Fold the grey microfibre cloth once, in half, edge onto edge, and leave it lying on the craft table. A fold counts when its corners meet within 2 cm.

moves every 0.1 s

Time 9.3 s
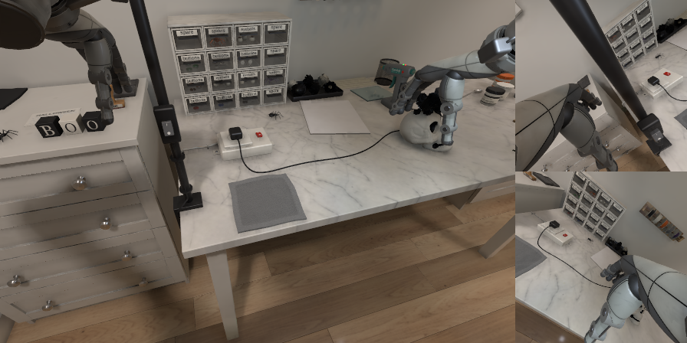C540 R578561360500600500473500596104t509490633i525612635m507613635r489613631e645542283 L440546353500600500527500404104t509510633i525388635m506387635r489387631e371519284

R500499499 L499499499
Ri499500500m500498500
R499499498i497500500m499479498r500489501
Ri494500500m498453484r499455493
Ri493500499m500443458r499437468
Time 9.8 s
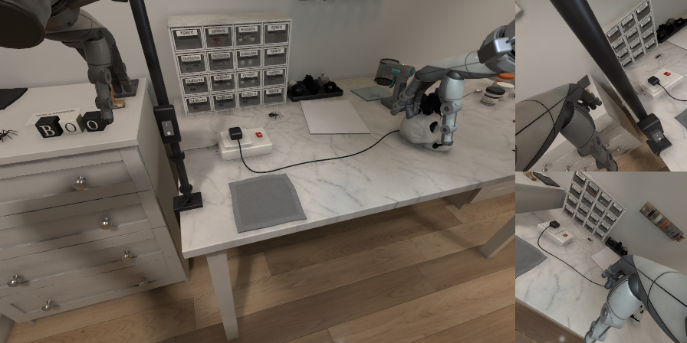C540 R578561360500600500473500596087t509490633i520612635m505574625r488580629e645542283 L440546353500600500527500404104t509510633i525388635m506387635r489387631e372519284

Rm501460455r500449443
Rm502484469r500478451
Rm501496488r501496478
Rm500499493r501500493
Rm500500495r501500497
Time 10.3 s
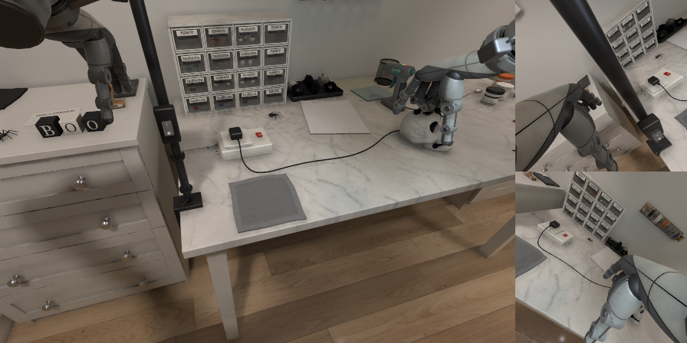C540 R578561360500600500473500596073t509490633i517612634m507547583r489543573e645542283 L440546353500600500527500404104t509510633i525388635m506387635r489387631e372519284

Rt500503501i499497501
R499503503t501506501i500490502
R498510509501499500500t502509500i500487501
R495518515502498500500t502510500i500488500
R490525519503497501500t502510499i500490497
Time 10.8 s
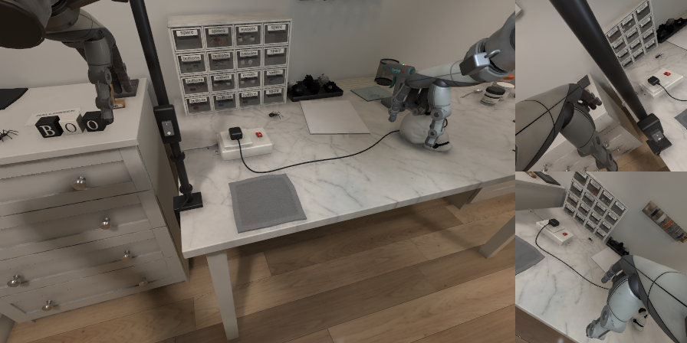C540 R576568365500600501471499596054t511501634i516597635m507547581r489543572e645541283 L440546353500600500527500404104t509510633i525388635m506387635r489387631e371519284

R482528518505495502500t502510498i500490494
R475529514506493502500t502510494i500490491
R468527508506493502500t502510492i500491491e494497515
R463523501506495502500t502509491i500491495e495523524
R459520496t502509494i501491498
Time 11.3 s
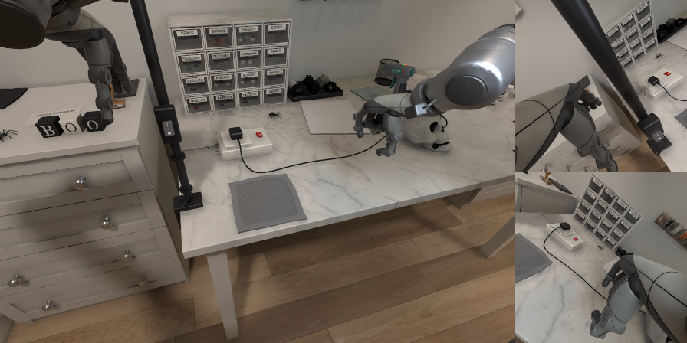C540 R561583371497599509462490592029t514518624i517580624m507547581r489543572e642540290 L440546353500600500527500404104t509510633i525388635m506387635r489387631e372519284

R457517494501500501500t502509497i501490500
R456513494498503500500i501489500
R455511495496506499500t501505500i501494500
R454510497494507498500t501504500i501495500
R455509499494507498500t501505500
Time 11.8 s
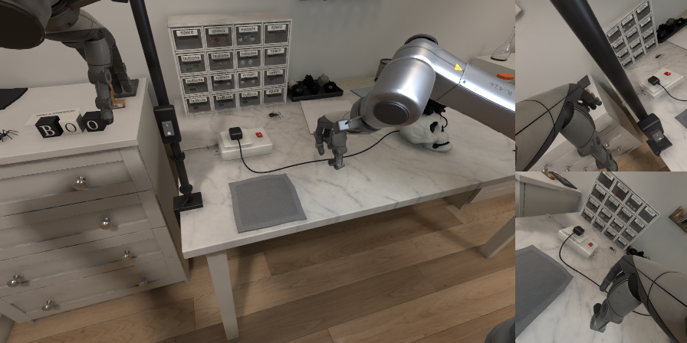C540 R537590369499600503470497595014t516527622i518568624m507547580r489543572e629558315 L440546353500600500527500404104t509510633i525388635m506387635r489387631e372519283

R455507502495507498500t501505500
R455506503497505499500t501505500 L500499498
R455505505498503499500t500501500i500499499
R456505507t500503499i500496498m500500499r500500499
R457507508500501500500t501502500i499500500m500501500r500500499e456514525
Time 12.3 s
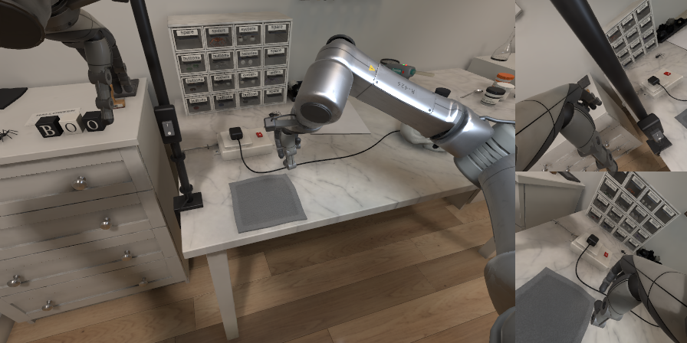C541 R513594372501600497477503597007t517533622i519565623m507547580r489543571e604565336 L440546353500600500527500404104t509510633i525388635m506387635r489387631e372519283

R458511508500501500500m500501500r500500501
R464515506500501500500m500500501r500500501
R471518504
R481517503
R490513502
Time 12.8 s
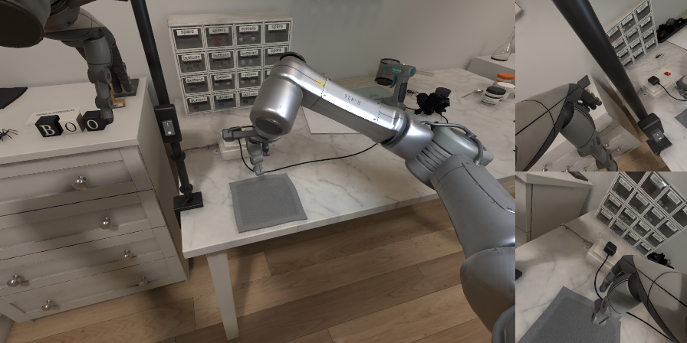C541 R497603375501600497478504597007t517534622i518567624m507547581r489543572e588571343 L440546352500600500527500404104t509510633i525388635m506387635r489387631e372519283

R495508500
R498503499
hold
hold
hold
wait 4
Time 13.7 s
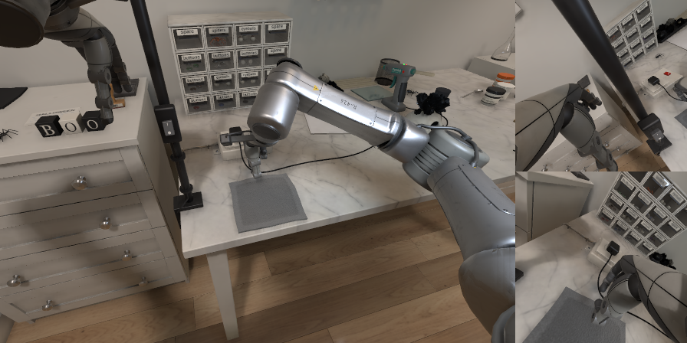C541 R496604375501600497478503597007t517534622i518567624m507547581r489543572e587573343 L440546352500600500527500404104t509510633i525388635m506387635r489387631e372519283

R501503499
R502508499
R501511499
R501512499
R501511499500499500500
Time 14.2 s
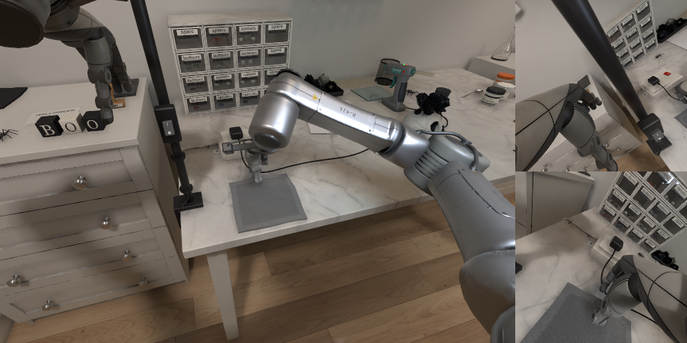C541 R497610375501600497478503597007t517534622i518567624m507547581r489543572e588575343 L440546352500600500527500404104t509510633i525388635m506387635r489387631e372519283

R501508499
R500506499e500508498
R500504499
R500502499
hold
R500502499500500500500
hold
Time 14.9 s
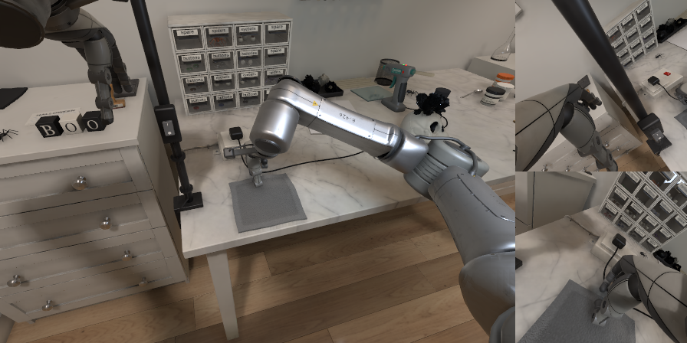C540 R497612375501600497477503597007t517534622i518567624m507547581r489543572e588577342 L440546353500600500527500404104t509510633i525388635m506387635r489387631e372519283

Rt500501501i500498500
R500501498t501504500i501495500
R500500497
R501499497t501504500i501495500
R501499497t500504501i500495500
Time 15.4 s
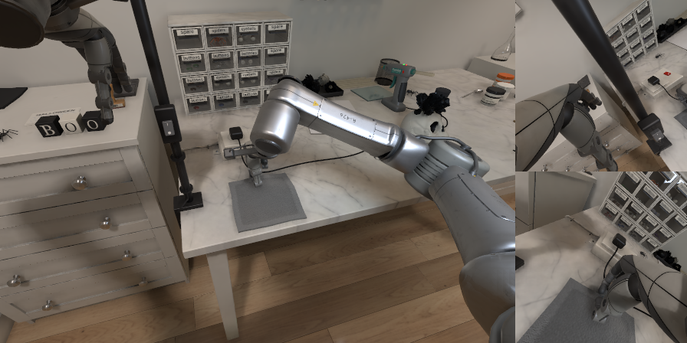C541 R497612374501600497477503597000t518539622i519562624m507547580r489543572e588577342 L440546353500600500527500404104t509510633i525388635m506387635r489387631e372519283

R501500497i500495500
R501500496t501504500i501495499
Rt501505500i501494499
R501500497t501505500i501494499
Rt501506500i500499500
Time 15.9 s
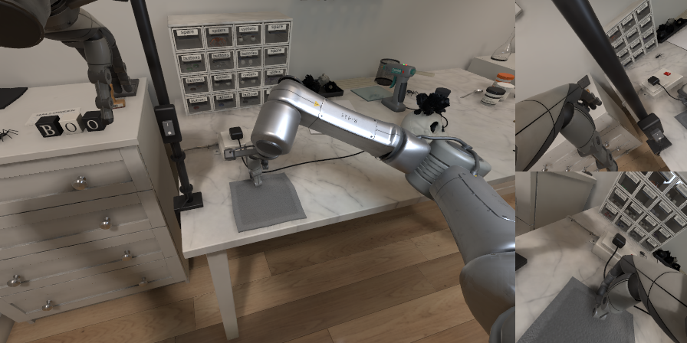C540 R497611373501600497477503597000t518542623i520558625m507547580r489543572e589577342 L440546353500600500527500404104t509510633i525388635m506387635r489387631e372519283

Rt501511495i501489494m500500498r500500498
R501497496t503522489i504479487m500500496r500500497
R501492494t504529483i506473480r500500497
R502486491t504529484i506475481m500500497r500500497
R503480487t504528484i506475481m500500497r500500497
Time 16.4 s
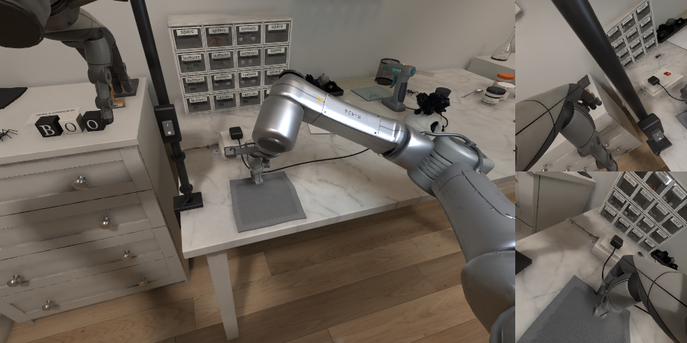C541 R498608371501600497477503597000t518543623i520556624m507547576r489543568e589575342 L440546352500600500527500404104t509510633i525388635m506387635r489387631e372519283

R504478481t504528484m500500497r500500497
R505479476t504528484m500500497r500500497
R506484472t504528484m500500497r500501497
R506491471t504528484m500500497r500501497e504486501
R505497475t504528484m500500497r500501497e506487501
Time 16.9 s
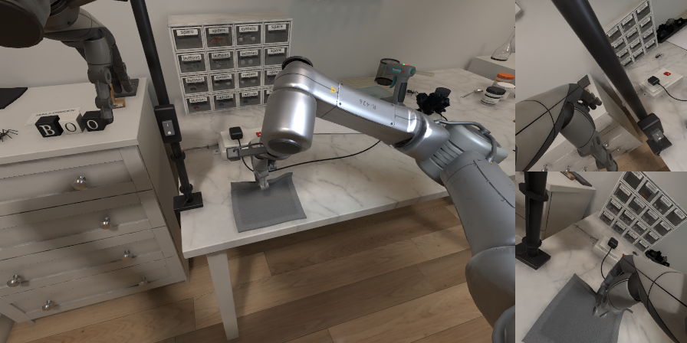C540 R501599357500600498477502597000t518543623i520556624m507547571r489544563e591569343 L440546353500600500527500404104t509510633i525388635m506387635r489387631e372519283

R504500482t504528484m500500497r500501498e504489500
R502500489t504528484m500501498r500501498e504489501
Rt504528484m500501498r500502499e502490501
Rt504528484m500501499
R500499499t504528484
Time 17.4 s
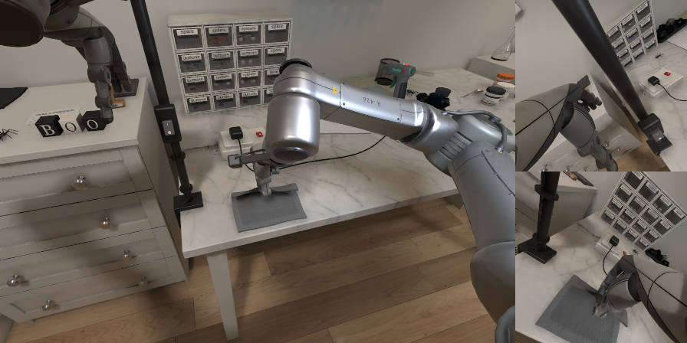C541 R502599353501600497477503597000t518543623i520556624m507548568r489547560e593563343 L440546353500600500527500404104t509510633i525388635m506387635r489387631e372519283

Rt504528484
Rt504528484
Rt504528484
Rt504528484
Rt504528484
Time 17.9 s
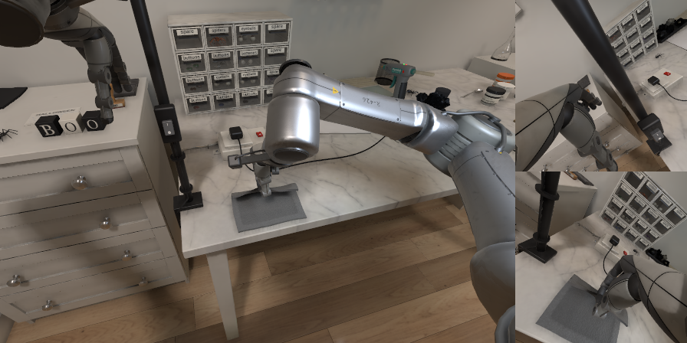C541 R502600353501600497477503597000t518543623i520556624m507548568r489547560e592563343 L440546353500600500527500404104t509510633i525388635m506387635r489387631e372519283

Rt504528484
Rt504528484
Rt504528484
R501501494t504528484
R502504488t504528484
R504508483t504528484
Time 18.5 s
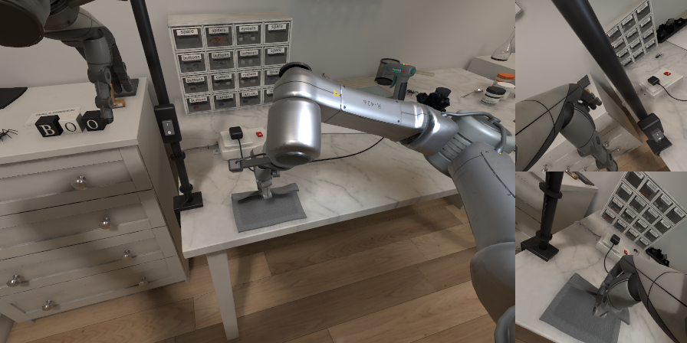C541 R502601351501600497477503597000t518543623i520556624m507548568r489547560e593564343 L440546353500600500527500404104t509510633i525388635m506387635r489387631e372519283

R504510480t504528484
R504509479500499500500t504528484e502500499
R504508480t504528484e503492500
R504507483t504528484e502494500
R503506486t504528484
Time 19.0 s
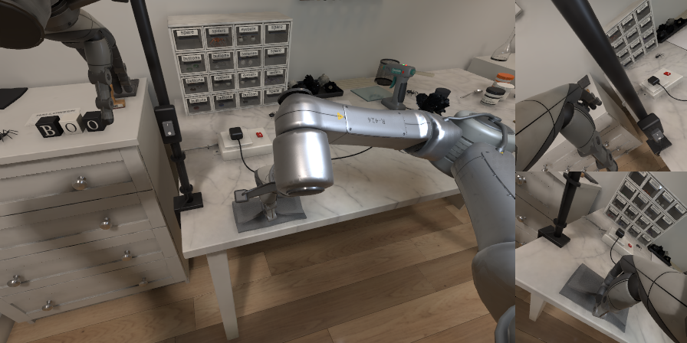C540 R505606341501600498476502597000t518543623i520556624m507548568r489547560e593563342 L440546353500600500527500404104t509510633i525388635m506387635r489387631e372519283

R503504489t504528484
R502502492t504528484
R501500495t504528484
Rt504528484
Rt504528484
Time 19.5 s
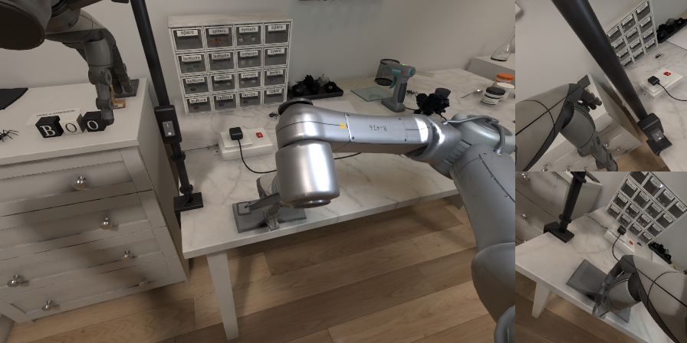C540 R506608338501600497476503597000t518543623i520556624m507548568r489547560e593564342 L440546353500600500527500404104t509510633i525388635m506387635r489387631e372519283

Rt504528484
Rt504528484
Rt502521489i504482487m500500502r500499502
Rt500504496i501498496m500497505r500499505
Rt498491499i498511500m499499510r500496508
Rt498488500i498514501m500500506r500497507
Rt498487501i498514502m500500503r500499506
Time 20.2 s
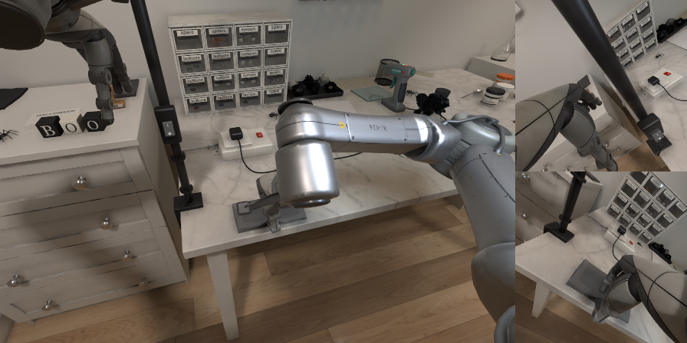C540 R506608338501600497476503597007t517534622i518568624m507547576r489543569e593564342 L440546353500600500527500404104t509510633i525388635m506387635r489387631e372519283

Rt499494500i499505500m500500502
Rt500499500
Rm500501503
R500500498i500499500
R500500497m500500502
R501499494499500500500
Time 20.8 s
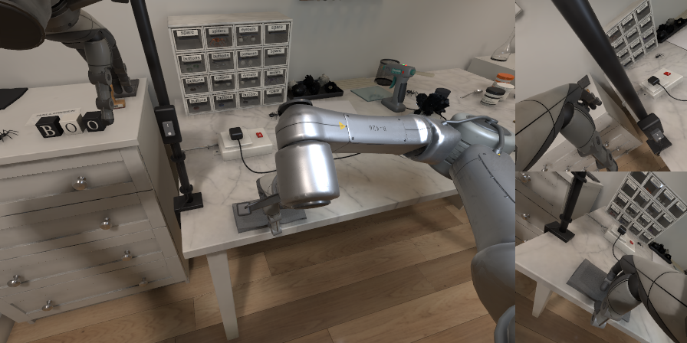C540 R506608337501600497476503597011t517532622i518570624m507547580r489544572e593565342 L440546353500600500527500404104t509510633i525388635m506387635r489387631e372519283

R502498492498500500500e502491501
R503496488497500499500e501484503
R503493486495500498500e499487503
R503488486492500498500e499483501
R503482488490500498500e501474500
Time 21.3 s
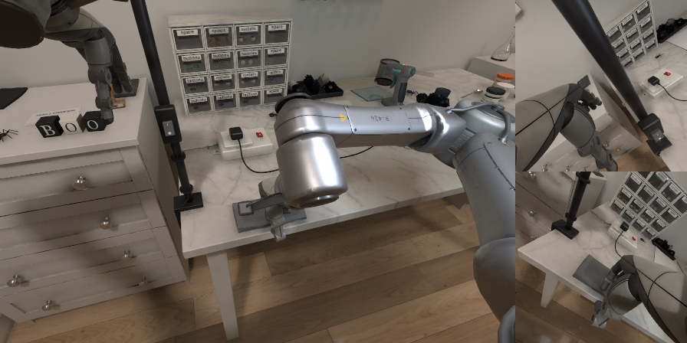C541 R507605331503599489476511597011t517532622i518570624m507547580r489544572e593558343 L440546353500600500527500404104t509510633i525388635m506387635r489387631e372519283

R502477491489500498500e502476500
R501474495489500497500
R500476498491500498500
R500482499494499498500
R500489500497499499500
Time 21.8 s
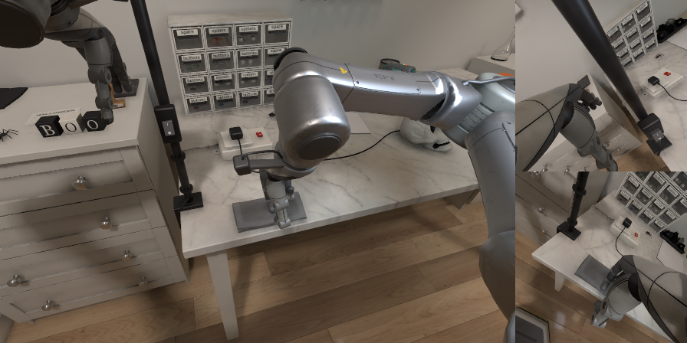C540 R508593328507596473477528593011t517532622i518570624m507547580r489544572e593548343 L440546353500600500527500404104t509510633i525388635m506387635r489387631e372519283

R500495500499500500500
R500499499
hold
hold
hold
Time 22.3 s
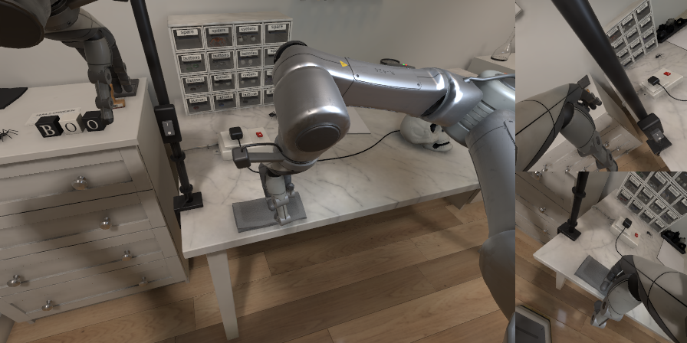C540 R508592328507596472477529593011t517532622i518570624m507547580r489544572e593547343 L440546353500600500527500404104t509510633i525388635m506387635r489387631e372519283

hold
R500500499
hold
hold
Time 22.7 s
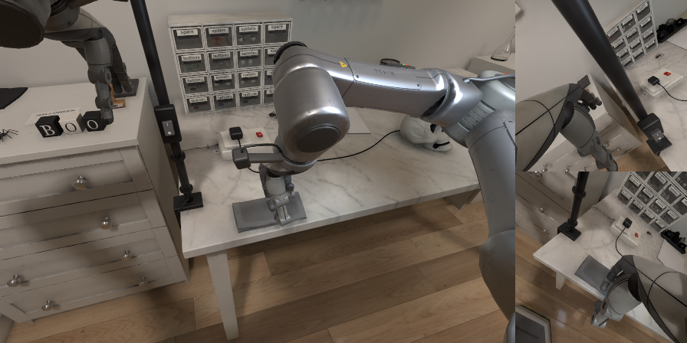C540 R508592328507596472477529593011t517532622i518570624m507547580r489544572e593547343 L440546353500600500527500404104t509510633i525388635m506387635r489387631e372519283

hold
hold
hold
hold
hold
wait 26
done
